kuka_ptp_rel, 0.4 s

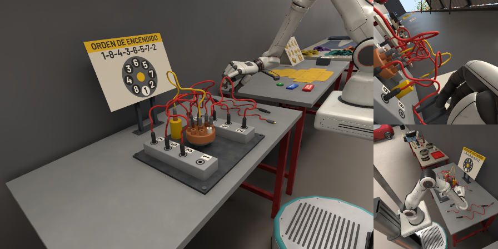R joints 17 32 120 -61 -86 31, 613 101 991, 51 46 -73, 10 81 58, 15, tips 24 41 155, 25 93 156, 9 62 105, -14 57 94, -30 55 84. Torso joints 587. Base. Camera 40 1052 1328, 61 -67 -43, -76 -65 -7

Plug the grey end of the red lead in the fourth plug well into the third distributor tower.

PTP_REL {A1 -5.12, A2 -7.14, A3 4.01, A4 7.66, A5 18.77, A6 9.32}
GRIP(15.2)
